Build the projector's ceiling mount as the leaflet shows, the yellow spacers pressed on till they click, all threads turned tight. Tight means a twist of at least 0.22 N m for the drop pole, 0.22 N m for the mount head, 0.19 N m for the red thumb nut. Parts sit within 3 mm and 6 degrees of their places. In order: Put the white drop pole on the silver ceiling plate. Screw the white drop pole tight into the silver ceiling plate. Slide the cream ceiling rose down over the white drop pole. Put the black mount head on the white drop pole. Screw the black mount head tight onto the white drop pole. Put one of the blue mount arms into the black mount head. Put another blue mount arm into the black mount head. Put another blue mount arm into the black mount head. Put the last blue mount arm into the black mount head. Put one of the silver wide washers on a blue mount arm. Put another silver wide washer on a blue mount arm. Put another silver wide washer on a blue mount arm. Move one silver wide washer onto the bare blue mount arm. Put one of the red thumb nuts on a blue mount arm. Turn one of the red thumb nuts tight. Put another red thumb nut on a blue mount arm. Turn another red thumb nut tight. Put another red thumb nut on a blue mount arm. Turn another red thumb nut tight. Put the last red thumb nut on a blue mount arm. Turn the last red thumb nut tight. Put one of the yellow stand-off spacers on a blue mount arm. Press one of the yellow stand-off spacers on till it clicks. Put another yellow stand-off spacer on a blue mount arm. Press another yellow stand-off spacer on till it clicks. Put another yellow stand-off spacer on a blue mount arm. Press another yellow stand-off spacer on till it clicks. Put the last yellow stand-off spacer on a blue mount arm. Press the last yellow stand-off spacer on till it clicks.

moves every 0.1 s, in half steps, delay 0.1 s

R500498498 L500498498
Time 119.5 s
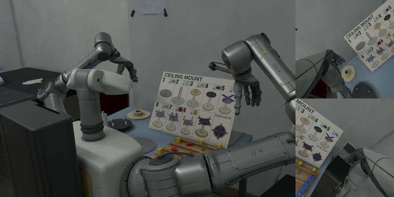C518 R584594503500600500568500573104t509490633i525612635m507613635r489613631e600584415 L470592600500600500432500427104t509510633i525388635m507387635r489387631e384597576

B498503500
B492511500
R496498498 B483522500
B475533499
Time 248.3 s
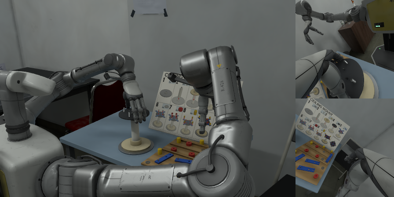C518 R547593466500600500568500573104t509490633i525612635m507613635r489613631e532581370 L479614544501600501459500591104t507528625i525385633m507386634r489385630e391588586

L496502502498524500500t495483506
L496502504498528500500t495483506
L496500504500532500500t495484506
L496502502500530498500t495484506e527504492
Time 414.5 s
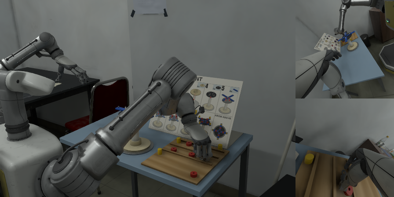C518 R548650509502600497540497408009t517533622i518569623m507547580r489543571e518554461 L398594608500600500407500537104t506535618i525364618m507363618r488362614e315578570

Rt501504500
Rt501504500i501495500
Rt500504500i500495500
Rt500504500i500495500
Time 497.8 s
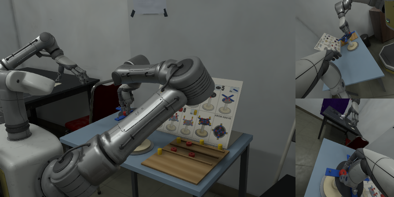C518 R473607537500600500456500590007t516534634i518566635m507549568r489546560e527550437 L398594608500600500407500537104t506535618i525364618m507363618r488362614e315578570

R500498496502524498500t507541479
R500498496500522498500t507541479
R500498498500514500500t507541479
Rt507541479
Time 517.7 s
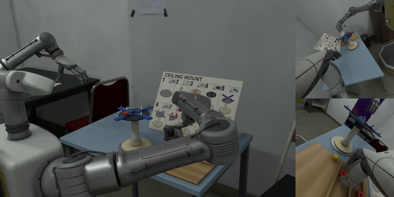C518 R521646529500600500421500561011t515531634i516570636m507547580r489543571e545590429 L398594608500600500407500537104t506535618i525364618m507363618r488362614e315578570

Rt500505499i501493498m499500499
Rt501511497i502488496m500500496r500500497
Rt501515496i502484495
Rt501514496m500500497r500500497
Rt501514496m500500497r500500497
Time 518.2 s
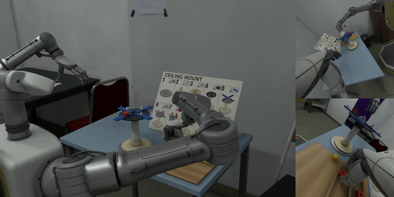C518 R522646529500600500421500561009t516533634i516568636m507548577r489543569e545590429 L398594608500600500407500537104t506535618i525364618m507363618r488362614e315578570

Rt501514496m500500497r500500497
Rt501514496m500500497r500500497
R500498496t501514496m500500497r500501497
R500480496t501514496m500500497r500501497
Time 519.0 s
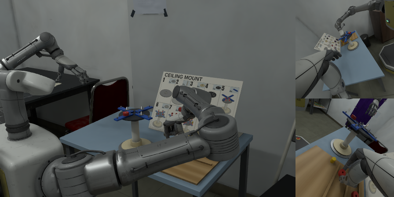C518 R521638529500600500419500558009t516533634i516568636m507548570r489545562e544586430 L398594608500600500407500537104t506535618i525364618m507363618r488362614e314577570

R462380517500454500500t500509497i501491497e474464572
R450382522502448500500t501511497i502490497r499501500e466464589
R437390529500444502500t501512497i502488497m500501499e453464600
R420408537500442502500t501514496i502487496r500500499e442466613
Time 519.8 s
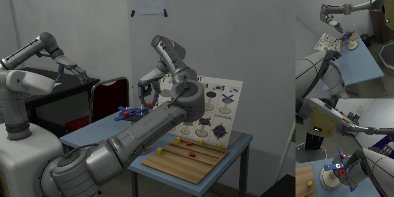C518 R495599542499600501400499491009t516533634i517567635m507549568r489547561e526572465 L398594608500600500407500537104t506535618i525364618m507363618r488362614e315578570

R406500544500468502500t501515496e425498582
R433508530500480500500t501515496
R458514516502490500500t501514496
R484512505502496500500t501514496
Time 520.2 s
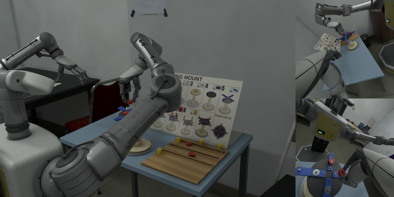C518 R475599552498600500406498467009t516534634i516568636m507549568r489547561e512571482 L398594608500600500407500537104t506535618i525364618m507363618r488362614e315577570

R496504498t501509498i502489497
Rt500505499i501493498
Rt500506499m500499501r500500501
Rt501507498m500499502r500499501
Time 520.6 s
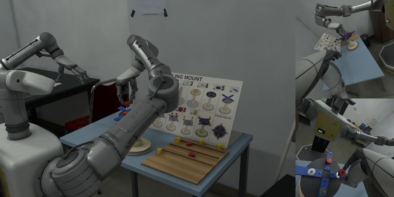C518 R473601553498600501406498465010t516533634i517568636m507549568r489547561e511572483 L398594608500600500407500537104t506535618i525364618m507363618r488362614e315577570

Rt501507498
hold
hold
hold
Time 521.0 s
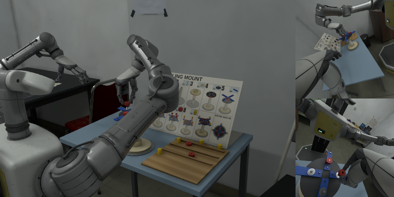C518 R473601553498600501406498465009t516532634i516568636m507548569r489546562e511572483 L398594608500600500407500537104t506535618i525364618m507363618r488362614e314577570

hold
R498502498500500498500
R498506496
R498506496500500496500
R500506496
R498506496
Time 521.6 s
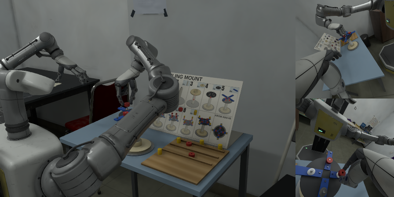C518 R473602553499600501406500465009t516532634i516568636m507548569r489546562e511573483 L398594608500600500407500537104t506535618i525364618m507363618r488362614e315577570

R500508496
R500510496
R500510498
R500510498r500500501
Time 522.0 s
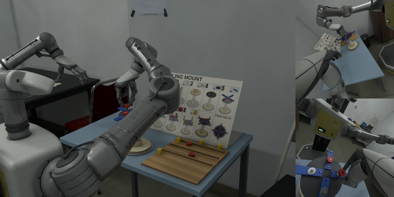C518 R473604553500600501406500465009t516533634i516568636m507548570r489546562e512574483 L398594608500600500407500537104t506535618i525364618m507363618r488362614e315577570

R500506498
R500502496i501492498
R500500496500500500500t501508498i502490497r500500499
Rt501509498i502489497m500501499r500501499
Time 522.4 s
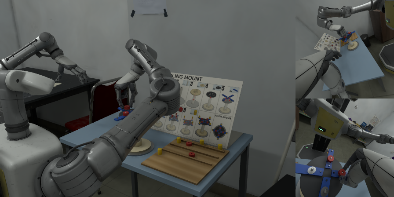C518 R473605553500600500406500465008t516533634i517568636m507548570r489546562e512575483 L398594608500600500407500537104t506535618i525364618m507363618r488362614e315577570

Rt501511497i502488496r500501499
Rt501512497i502486496r500501499
Rt501514496i502485495m500500499
Rt501514496
Rt501514496
Rt501515496i502484495
Rt502515496e497518510
Rt502515496i503484495e499530514
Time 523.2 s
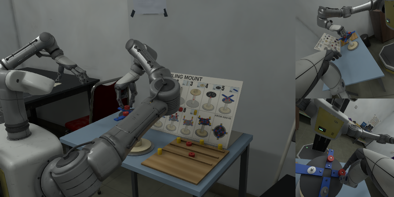C518 R473605553500600500406500465008t516534634i516567635m507549568r489547561e512575483 L398594608500600500407500537104t506535618i525364618m507363618r488362614e315577570

R502500496500514500500t502515496e510528505
R502500496500544500500t502514496
R502500496500576500500t501514496
R504498496500602500500t502515496
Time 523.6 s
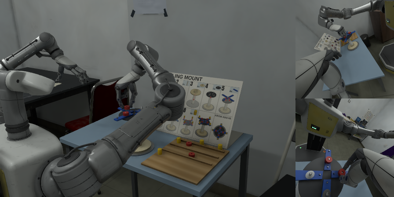C518 R473605553500600500401500485008t516534634i517567635m507549568r489547561e516579481 L398594608500600499407500537104t506535618i525364618m507363618r488362614e315578570

R504498496502616500500t502514496e563464405
R505500494502622500500t502514496
R503500494504622500500t502514496
R503500494504620502500e503414420
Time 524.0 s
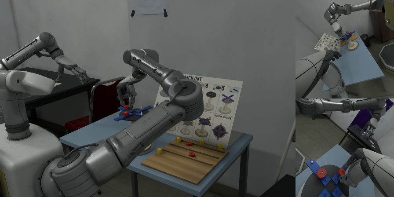C518 R474605553501600499421502561008t516534634i517567635m507549568r489547561e527572463 L398594608500600500407500537104t506535618i525364618m507363618r488362614e315578570

R501500494504618502500
R499498494502616500500t502515495
R499498494502616500500
R499500494502618498500
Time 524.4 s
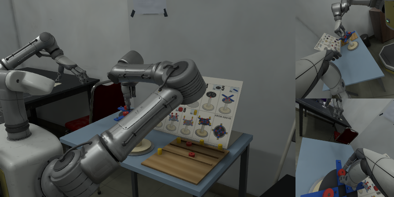C518 R474605552500600498492502600008t516533634i517567635m507549568r489547561e524554451 L398594608500600500407500537104t506535618i525364618m507363618r488362614e315577570

R497498494502622498500e416432541
R496498496502622498500
R496498498500624498500e390448569
R496498498500624498500e377454574
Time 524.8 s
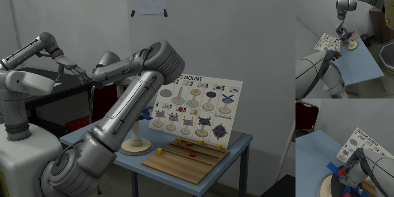C518 R474606551498600500570501571009t516533634i517566635m507549568r489547561e509541457 L398594608500600500407500537104t506535618i525364618m507363618r488362614e315578570

R496498498500622496500i502486495e371466573
R496498498498624496500
R498498500498624498500e379504576
R498498500498624498500e361506570
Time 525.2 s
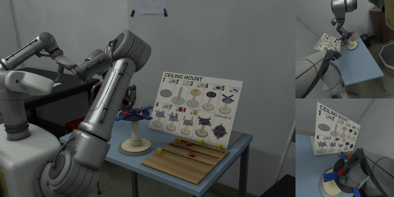C518 R473606551499600500600501492009t516533634i517566635m507549568r489547561e486534471 L398594608500600500407500537104t506535618i525364618m507363618r488362614e315578570

R496496502500618498500e402530570
R496496502500602498500i501487496e476562568
R502498500498578498500t502510497i501490497e515566554
R504496498498544498500t500501500i501496499
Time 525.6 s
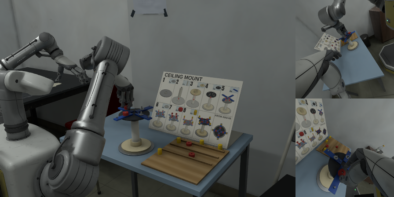C518 R472606552499600500566501425008t516534634i516567635m507549568r489547561e470539484 L398594608500600500407500537104t506535618i525364618m507363618r488362614e315578570

R502494496t500499500i501499500
Rt500499500i501500500
R502494496500492500500t500499500e494498499
R502494496500466500500t500499500i500501500e479476484
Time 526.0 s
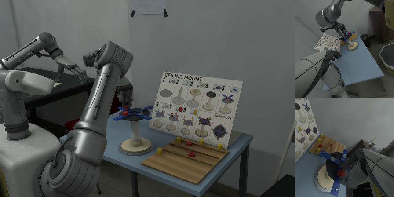C518 R473605552500600500556500417012t515530634i517568636m507549568r489547561e471544487 L398594608500600500407500537104t506535618i525364618m507363618r488362614e315577570

R502492496502436500500t500497499i500504499e487458467
R501492494502410500500t500496499i500504499e516454451
R503496494500394500500t500498500m500499502r500499502e547460442
R505498494500388500500i499502501m500499506r500498505
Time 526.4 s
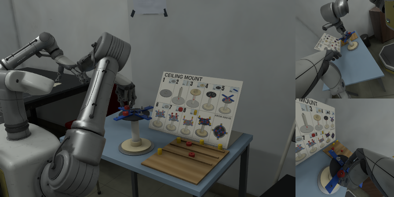C518 R473604551500600500589500455017t515527634i517571635m507549568r489547561e471536480 L398594608500600500407500537104t506535618i525364618m507363618r488362614e315578570

R504500496500386502500i499502501m499499506r500499506
R502500498500386502500m499500507r500499506e592492432
R500498498502386502500m500500503r500499505
R500498498502386502500m500500502r500498504
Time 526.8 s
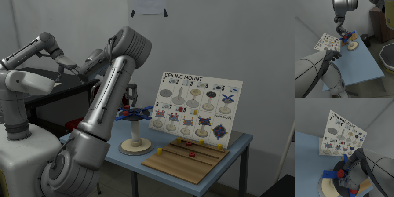C518 R474604551500600498594500533018t515527634i517574636m507547576r489545568e486531467 L398594608500600499407500537104t506535618i525364618m507363618r488362614e315578570

R502498498502386502500m500500502r500499502e612538438
R502500498502386502500
R500498498502386502500m500500502e597558452
R502498500502386504500m500500502
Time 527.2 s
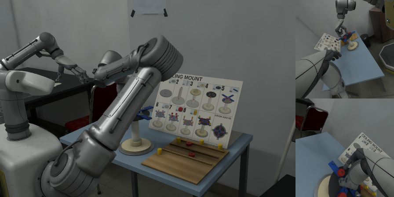C518 R474604552501600499541501591018t515527634i517574636m507547578r489543571e508537454 L398594608500600500407500537104t506535618i525364618m507363618r488362614e315578570

R502498500500386504500m500500502
R502498500500388504500
R500498502502386504500
R500498502500386504500
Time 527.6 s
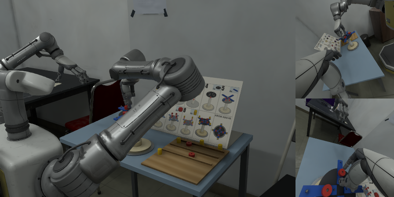C518 R474604552502600499462502592018t515527634i517574636m507547580r489543571e523551450 L398594608500600500407500537104t506535618i525364618m507363618r488362614e315578570

R498500500500386504500e511594577
R496500498498386504500
R496498496498386502500
R496502496498384502500e440550607
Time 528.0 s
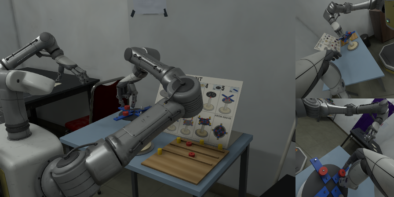C518 R474604552501600501407501536018t515527634i517574636m507547580r489543571e526569463 L398594608500600500407500537104t506535618i525364618m507363618r488362614e315577570

R496504496498390502500t501502500i500497500
R496504496496404502500t501505500i500495500
R499504494496426500500i500494500
R499502494498458500500t501504500i500494500
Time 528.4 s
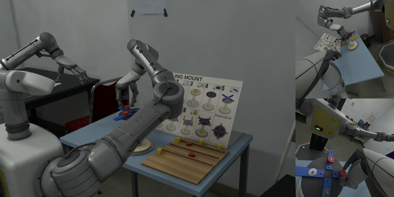C518 R473605552500600501406500465013t515530634i517571636m507547580r489543571e515577482 L398594608500600500407500537104t506535618i525364618m507363618r488362614e315578570

Rt501503500i500499499
Rt500504499i500495498
Rt501509498i502489497m500500497r500500498
Rt501515495i503484495r500500497
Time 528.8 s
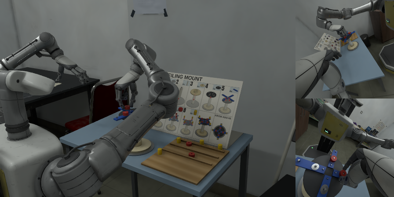C518 R473605552500600500411500454010t515532634i516569635m507547580r489543571e510578486 L398594608500600500407500537104t506535618i525364618m507363618r488362614e315578570

Rt501515495m500500496r500500497
R500500498500508500500t501515495i502485495m500500497r500500497e500494498
R500498498500536500500t501515496m500500497r500500497e522490480
R500498496500566500500t501515496m500500497r500500497
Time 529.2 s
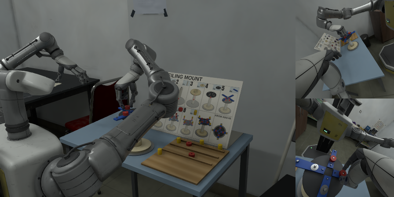C518 R473606552500600500409500459009t516532634i517567635m507547575r489543567e510578486 L398594608500600500407500537104t506535618i525364618m507363618r488362614e315578570

R500498496502590500500t501515496m500500497r500501497
R500498498502606500500t501515496m500500497r500501497e566476413
R500498498502614500500t501515496m500500497r500501497
R500498498502614502500t501515496m500500497e538440405
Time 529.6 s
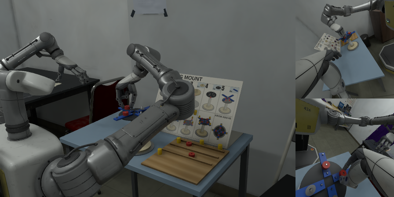C518 R473606552501600499403501524009t516533634i517567635m507547571r489544563e522574472 L398594608500600500407500537104t506535618i525364618m507363618r488362614e315578570

R500498498502614502500t501515496m500501497r500501498
R500498498504614500500t501515496r500502499
R500498498504612500500t501515496e469402443
R500498498504608500500t501515496
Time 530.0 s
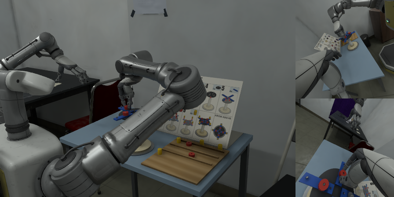C518 R473605553501600499450501587009t516532634i517567635m507548568r489546560e526559454 L398594608500600499407500537104t506535618i525364618m507363618r488362614e315578570

R500498498502610500500t501515496
R500498498502614498500t501515496e425424513
R502498500502616498500t501515496
R502498500502616498500t501515496e401442548
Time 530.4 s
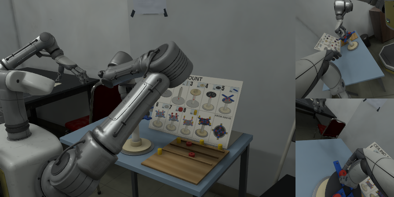C518 R473606553499600499526501596009t516532634i517567635m507548568r489547560e514541450 L398594608500600500407500537104t506535618i525364618m507363618r488362614e315578570

R502498498500614498500t501516495i502486496
R502498498500614496500t502516495e386464566
R502498498500614496500t502516495
R502498496498616496500t502516495e389494577
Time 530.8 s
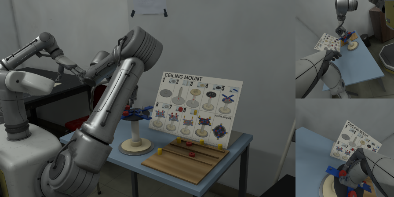C518 R474606553499600500588501548010t515532634i517566635m507548568r489547560e494531461 L398594608500600500407500537104t506535618i525364618m507363618r488362614e315578570

R502498496498616498500t502517495
R502498496498614498500t502517495
R502498496498614498500t502517495e417540577
R500496496498612498500t502517495e447558576
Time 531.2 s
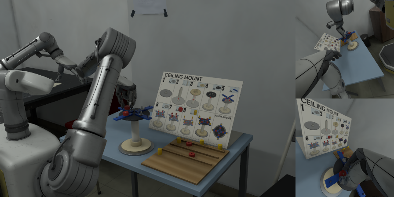C518 R474606553499600501595501469010t515531634i517566635m507548568r489547560e475532475 L398594608500600500407500537104t506535618i525364618m507363618r488362614e315577570

R498496498498598498500t502517495i502488496e494570568
R500498496498576500500t501512497i501491497e519566554
R502496496498544500500t500502499i500496499
Rt500499500i500499500
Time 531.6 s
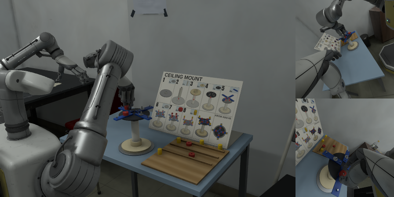C518 R474606553500600500558500419010t516532634i517567635m507548568r489547560e471543487 L398594608500600500407500537104t506535618i525364618m507363618r488362614e315577570

R500494496t500499500i501500500
R500494496500494500500t500499500i500500499
R500492498500468500500t500499500i500500499e489484489
R500492498500438500500t500496500i500503500e483460470
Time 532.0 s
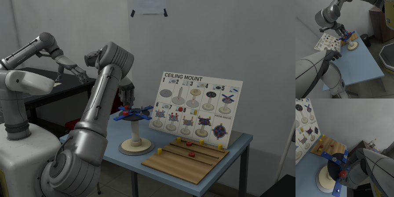C518 R474605553500600500563500422013t515530634i517568635m507548568r489547560e471543487 L398594608500600500407500537104t506535618i525364618m507363618r488362614e315577570

R498494498500412500500i500504500e502452454
R498496498502396500500t500498500i500505500m500499504r500499503
R500498498502388500500m500498507r500499506
R500498498502386500500i499502500m500498508r500499506e576474434
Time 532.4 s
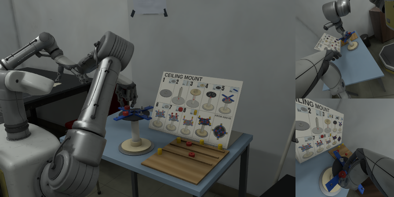C518 R474604553500600500596500471018t515526634i517573635m507547570r489546562e473535479 L398594608500600500407500537104t506535618i525364618m507363618r488362614e315578570

R498500498500386500500m500500507r500499505
R496498498500386500500m499501504r500498504
R498498498502384502500m499500502r500498504e608520435
R498498498502386504500m500501502
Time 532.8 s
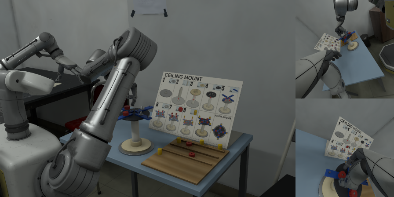C518 R474604553501600499587500549018t515527634i516574635m507547578r489544569e491532465 L398594608500600500407500537104t506535618i525364618m507363618r488362614e315578570

R498498496502386504500
R498500496502386502500e599558452
R500500496502386502500
R500498498502386502500
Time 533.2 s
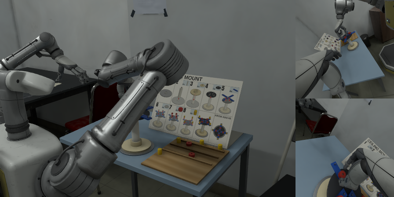C518 R473605553501600499524501597018t515527634i516574635m507547580r489543571e512540453 L398594608500600500407500537104t506535618i525364618m507363618r488362614e315578570

R502498498500386504500
R502498498500386504500
R500498498500386504500
R498498496500386502500e514594571
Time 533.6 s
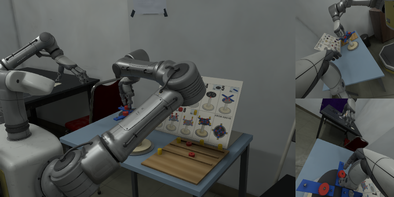C518 R473604553501600500446501584018t515527634i516574635m507547580r489543571e525556452 L398594608500600500407500537104t506535618i525364618m507363618r488362614e315578570

R498498496500386502500
R498498496498386504500
R500502496498386502500e445552604
R500504496498388502500t500502500i500499500
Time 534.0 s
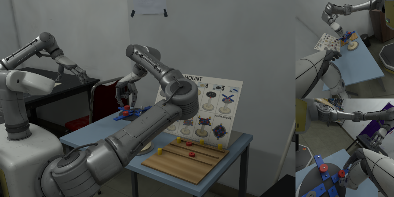C518 R473604553501600501402500519018t515527634i516574635m507547580r489543571e524573468 L398594608500600500407500537104t506535618i525364618m507363618r488362614e315578570

R498504496498402500500t501504500i500496500
R499504494496424500500t501504500e432512568
R501502494496456500500t501504500i500496500
Rt500503500i500496500
